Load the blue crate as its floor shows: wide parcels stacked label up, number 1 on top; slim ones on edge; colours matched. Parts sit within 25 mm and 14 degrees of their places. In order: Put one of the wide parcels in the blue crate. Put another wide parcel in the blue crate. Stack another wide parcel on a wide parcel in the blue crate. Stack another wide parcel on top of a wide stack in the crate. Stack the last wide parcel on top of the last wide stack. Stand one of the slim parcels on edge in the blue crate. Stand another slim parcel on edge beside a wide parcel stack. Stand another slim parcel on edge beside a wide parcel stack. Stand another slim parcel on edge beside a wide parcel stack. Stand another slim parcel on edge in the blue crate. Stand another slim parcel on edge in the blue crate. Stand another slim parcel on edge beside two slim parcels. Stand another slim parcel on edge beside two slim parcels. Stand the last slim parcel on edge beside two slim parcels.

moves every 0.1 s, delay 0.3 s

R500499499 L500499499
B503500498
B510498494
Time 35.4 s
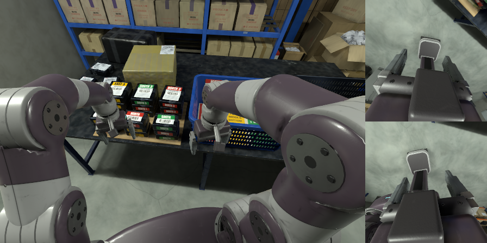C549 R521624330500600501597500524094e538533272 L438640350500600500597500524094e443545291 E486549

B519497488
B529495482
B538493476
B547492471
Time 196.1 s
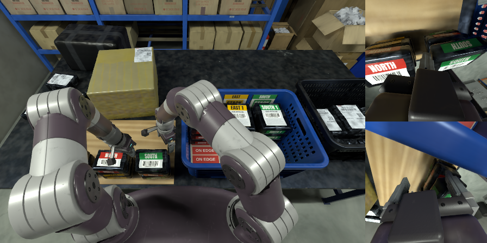C555 R478681348492600500551504414094e510571312 L443683332522598501594479473000e440564301 E500555

R499490490 L502491489
R500496494e501498497 L501496493e498496500
L501499496
R501499499
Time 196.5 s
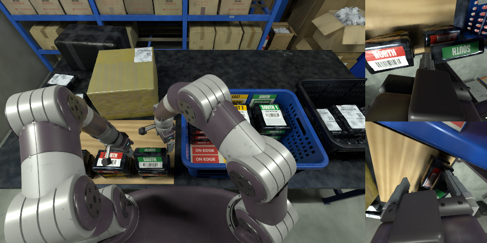C555 R478675343492600500551504414094e511565308 L443676328522598501594479473000e441559295 E500555

R502499498 L501500498
R504499497 L499499497
R506499497 L496499497
hold
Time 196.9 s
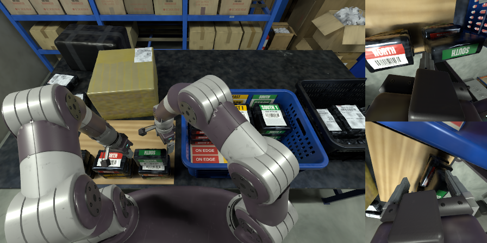C555 R478675342491600500551504414094e511565307 L443677327523597501594478473000e441558295 E500555

hold
R501499500
hold
R501499498500501500500 L500498499
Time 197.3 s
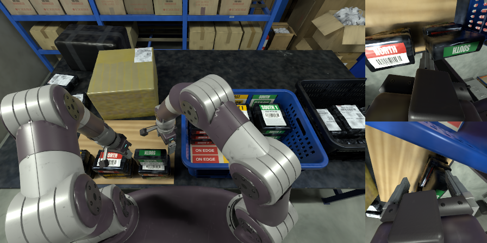C555 R479675342491600500550504414094e512564308 L442677327523597501594478473000e440559296 E500555

R503500490500505499500 L495495499
R505501482500510498500 L489491499
R504502477500514497500 L485488499
R501503475500516497490 L484488499
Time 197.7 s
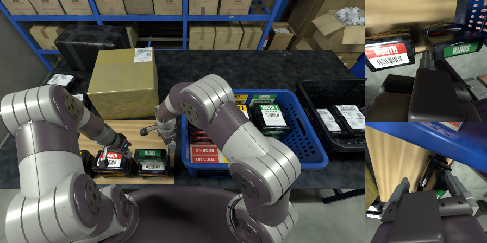C555 R480675341492600500548504412094e512564307 L441676327523597500594478473000e440558295 E500555

R493503481499518497500 L487490499
R485503489499518497491 L490492499
R482503493499518497500 L493494500
R482503493499517498497 L493495500
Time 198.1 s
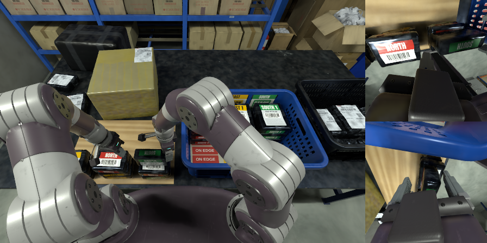C555 R479676332496600501526502404084e509563303 L434671327523597501594478473000e437556293 E500555

R486502494500513498500 L495495499
R491501495500509499500 L498496499
R496500496500505500500 L500498499
R499499499
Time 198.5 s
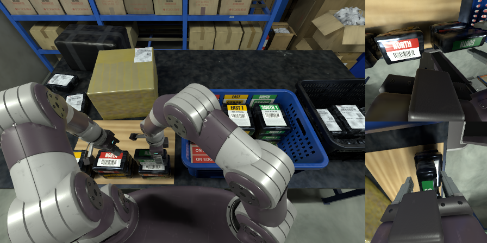C555 R472678329500600500503500400072e504566301 L431669327523597501594478473000e436555292 E500555

L501499499
R501499499500500500472
hold
hold
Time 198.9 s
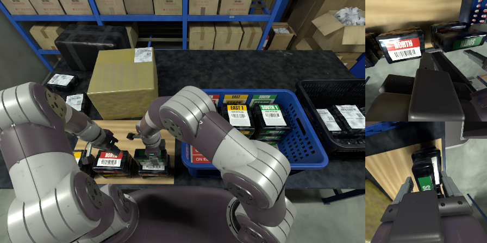C555 R470678329501600500498500400072e503566301 L431669327523597501594478473000e436555292 E500555

R501499499500500500495
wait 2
R503484500503500500500
R505467501507500500500
R510454503512500500500
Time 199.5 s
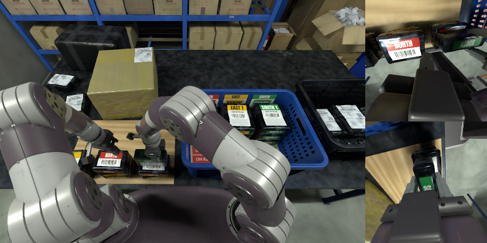C555 R470678329501600500498500400048e503566301 L431669327523597501594478473000e436555292 E500555

R516448503514499500500
R521446503512499500500
R525448502509500500500
R531453501503501500500
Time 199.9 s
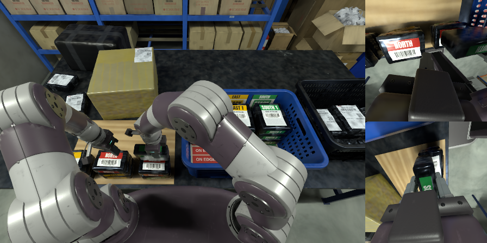C555 R474661330500599515498515401048e511553292 L431669327523597500594478473000e436555292 E500555

R537459500497501500500
R545469499492500499500
R551479498489500499500
R554490497487500500500
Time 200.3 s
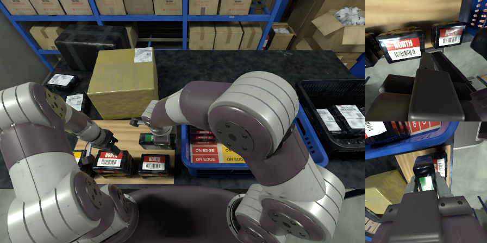C555 R487642331500598520498520402048e526542283 L430669327523597501594478473000e436555292 E500555

R556497497487500500500
R556501498489500500500
R556503498492500499500
R556507498494500499500
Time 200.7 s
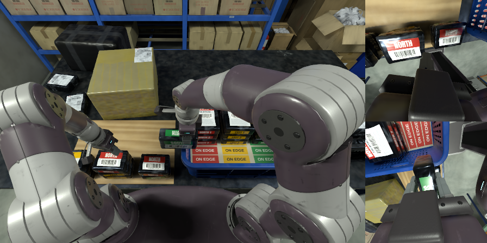C555 R509637330500600502499502400048e537538281 L430669327523597501594478473000e436555292 E500555

R555511499496500499500
R553516499497500500500
R552520499498500500500
R552523499498500499500
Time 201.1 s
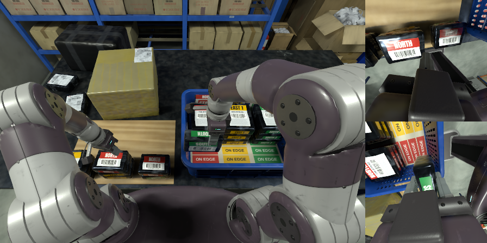C555 R532640330500600493499493400048e543538283 L430669327523597501594478473000e436555292 E500555

R551524500
R550524500499499499500
R550524500
R550524500501500500500
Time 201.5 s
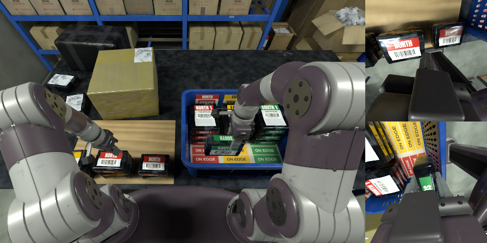C555 R554650330499599490499490401048e550541290 L430669327523597501594478473000e436555292 E500555

R550524501502500500500
R550524501504500499500
R550524501506500499500
R550524501508500499500
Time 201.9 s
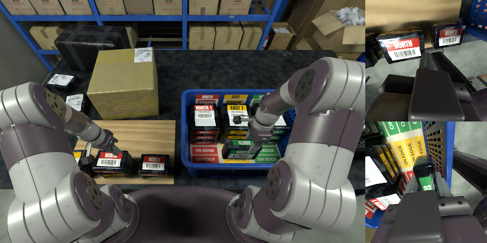C555 R575660331499599490499490401048e561548298 L430669327523597501594478473000e436555292 E500555

R550523502507499499500
R550523501503499499500
R550524500497500500500
R550524498491500500500
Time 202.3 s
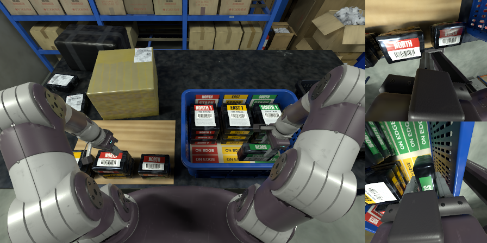C555 R596671332499600499500499400048e575555302 L430669327523597501594478473000e436555292 E500555

R548522497487500499500
R539518497489500499500
R528512498493500499500
R514505498497500499500
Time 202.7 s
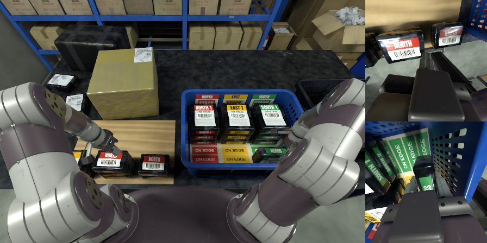C555 R616681332499599488500488401048e589569308 L430669327523597501594478473000e435555292 E500555

R504501498
hold
hold
hold
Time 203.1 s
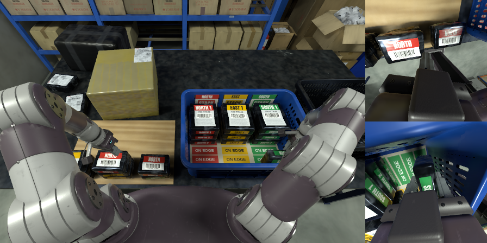C555 R624685331499598481500481402048e593576310 L430669327523597501594478473000e435555292 E500555

hold
R499498499
R498498499
hold
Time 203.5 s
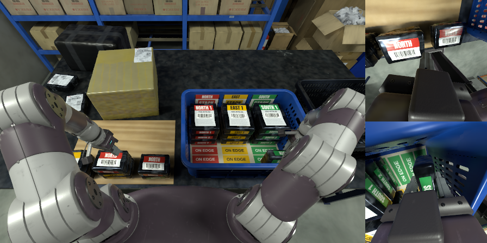C555 R624685331499598481500481402048e593576310 L430669327523597500594478473000e435555292 E500555

hold
hold
R501512500
R502526500499500500500
R502530499
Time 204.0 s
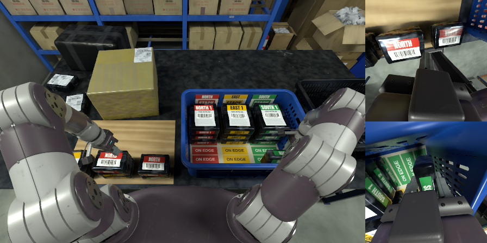C555 R624685331499598481500481402048e593576310 L430669327523597500594478473000e435555292 E500555

R500525497
R499520495
R499515495
R499510496
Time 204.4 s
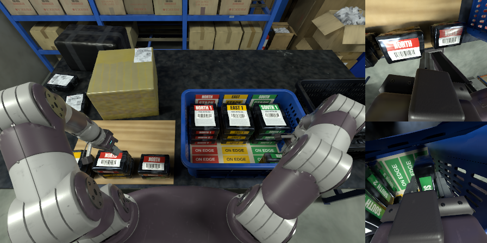C555 R624697331499598480500480402048e596585313 L430669327523597500594478473000e435555292 E500555

R499505498500500500510
R499501499500500500505
hold
hold
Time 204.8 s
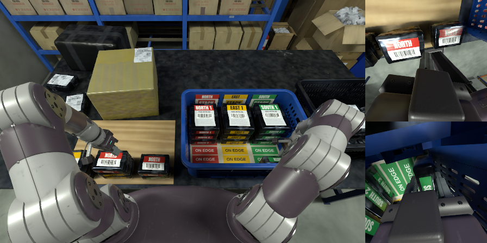C555 R625702330500598480499480402057e597589313 L430669327523597501594478473000e436555292 E500555

hold
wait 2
R499486501 L509496502500502500500
R497475504501499500503e497491499 L521492505501504500500e510491503
R483473506501498500500 L531488508501507500500
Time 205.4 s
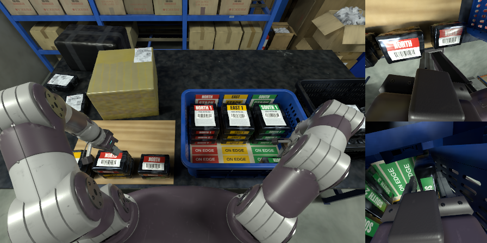C555 R625702330499598480500480402053e597589313 L430669327523597501594478473000e435555292 E500555

R467478506502497500504 L536486510501508500500
R454481506502495501500 L538486511501508499500
R448482506502494502504 L536486510502507499500
R446483506503494502500 L529489508502506499500
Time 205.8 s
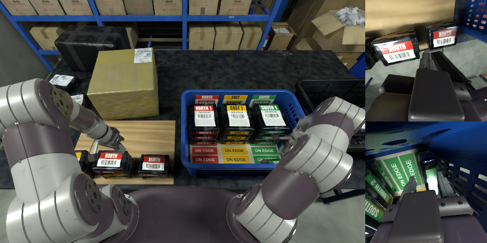C555 R620694332500598481502481402059e591581313 L440666330522598499592479466000e442552293 E500555

R446483506503495502504 L520492505501504499500
R446483506502495503500 L510495502
R445484506502494503503
R445484506503494502500
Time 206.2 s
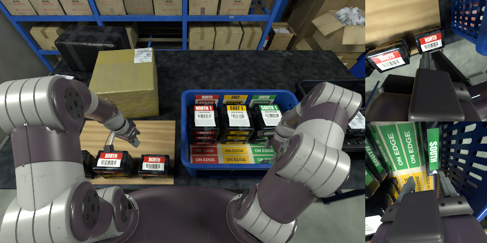C555 R599687335500599485510485402067e577570313 L454662334521598499588480457000e448550292 E500555

R446483506503495502504
R446483506503495503500
R446484506502494503503
R446484506502494503500
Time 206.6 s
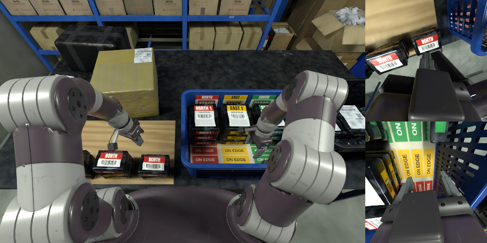C555 R576681338499599489519489402074e563562312 L456661334522598499588480456000e448550292 E500555

R446483507503495503504
R446483507503495503500
R446484506503494503504
R446484507503494502500
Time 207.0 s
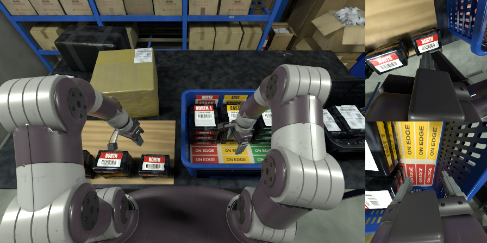C555 R553674341497600492527493404081e550557309 L456661334522598499588480456000e448550292 E500555

R446483507502494502503
R446484507502494503500
R446485507503494503504
R446487507503495503500
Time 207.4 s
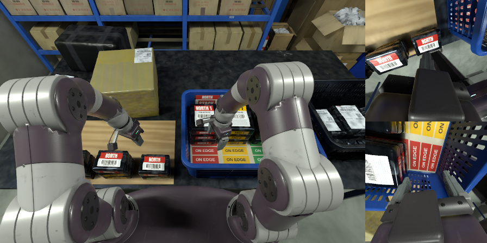C555 R530667345496600496535498406088e538554306 L456661334522597499588480456000e448550292 E500555

R448488506502495503500
R457491505502495502500
R469494503502496502500
R483496502
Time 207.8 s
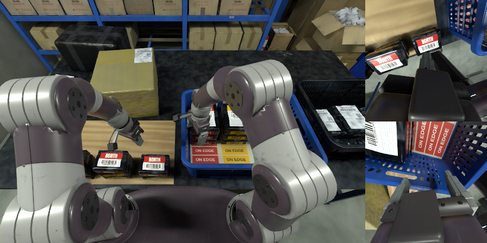C555 R507661348493600499543502410092e529553305 L456661334522597499588480456000e448550292 E500555

hold
hold
hold
hold
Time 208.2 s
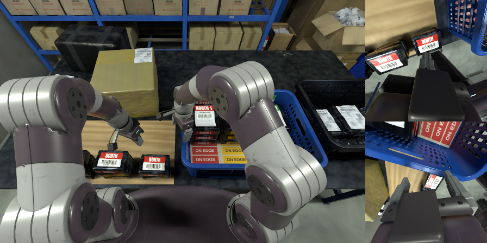C555 R496659349492600501546504412092e525554304 L456661334522597499588479456000e449550292 E500555

hold
R501499499
hold
hold
hold
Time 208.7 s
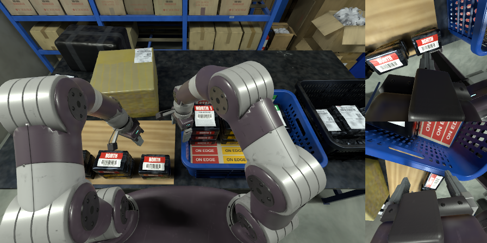C555 R496659349491600501546505412092e525554304 L456661334522597499588479456000e448550292 E500555

R501500499 B500503500
B500512500
B500524500
B500537500
R494499498 B500547500
B500556500
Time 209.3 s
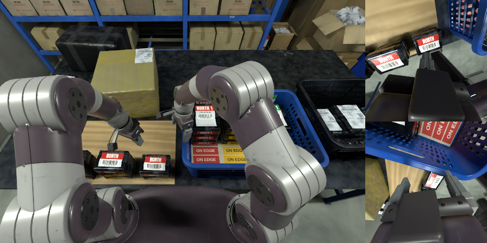C555 R495659349491600501546505412092e522554305 L455661334522598499588480456000e446550292 E500555

B500561500
B500563500
L501499499500501500500 B500562500
B500558500
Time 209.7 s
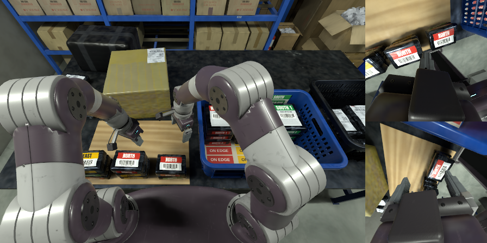C555 R496659349491600501547505412092e525554304 L456661334522597499588480456000e448550292 E500555

B500552500
B500544500
B500533500
B500520500
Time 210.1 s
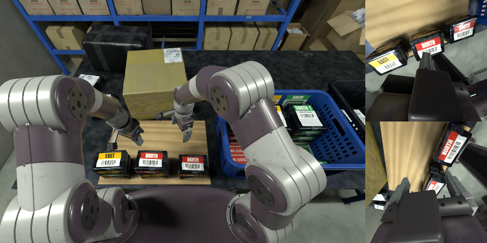C555 R497659349492600501546505412092e526554304 L456661334523597499587479456000e450550292 E500555

B500508500
hold
hold
hold
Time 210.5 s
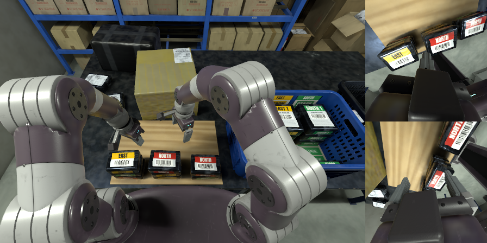C555 R498659349492600501546505412092e527554304 L457661334523597499587479456000e451550292 E500555

hold
hold
hold
hold
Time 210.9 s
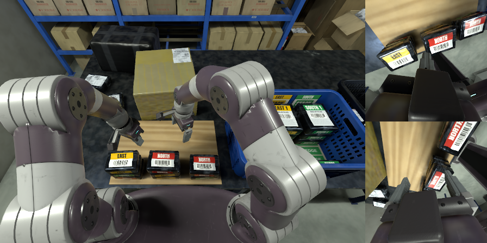C555 R496659349491600501546505412092e525554304 L456661334522597499587479456000e448550292 E500555

R501501499 L502501499
R500512498 L501513499e498505511
R498526497 L499526499e496512521
R496537496 L498538500e495519527
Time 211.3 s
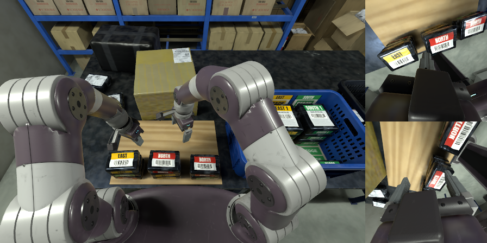C555 R496659349491600501546505412092e525554305 L456661334522597499587479456000e448550292 E500555

R495542496 L498543500
R496535496 L499536499
R498524497 L500525498
R499511497 L501512497
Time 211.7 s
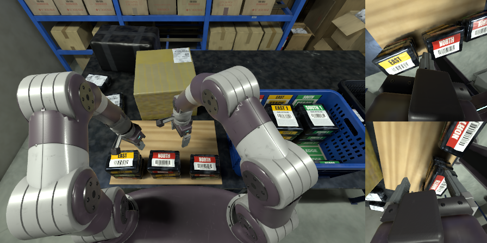C555 R495674348492600500546504412092e521562310 L455675334523597498587479456000e447557303 E500555

L501503498
R501500498
hold
R501501500 L500501500
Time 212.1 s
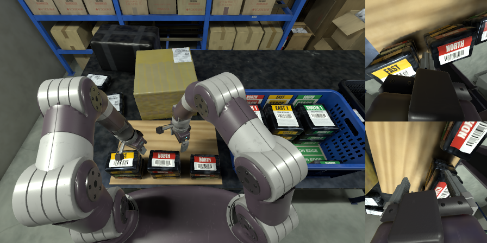C555 R494680347492600501546505412092e519566312 L455683334522597499587479456000e446563306 E500555

R500509500499500500500 L500509500501499500500
R500518500 L501518500
R500523500 L501523499
R500524500 L502523499
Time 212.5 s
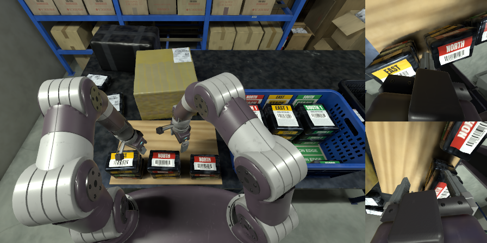C555 R494682347491600500546504412092e518568313 L455684334522597499587480456000e446564307 E500555

R499519500 L503519499
R498512499 L503513499
R497506499 L504506499
R497501499 L504501499
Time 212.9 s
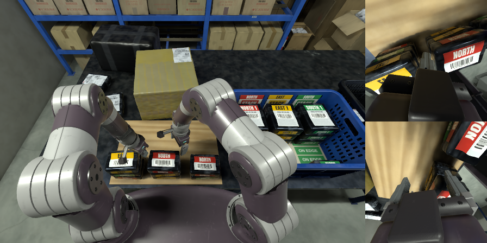C555 R494691347492600499546503411092e517574316 L456693334523597499587479456000e446570310 E500555

R498499499 L503499499
hold
hold
R499487500 L502486499
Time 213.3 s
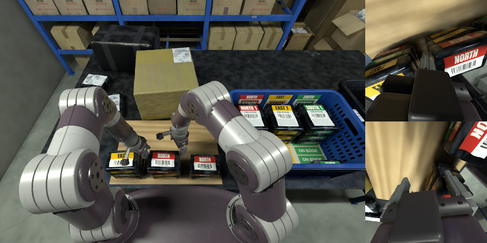C555 R492694347492600500547504412092e515577317 L457696334522598500588480456000e446574311 E500555

R499474499 L502473498
R499466499 L502467497
R499466497 L503467495
R498470492 L502471491
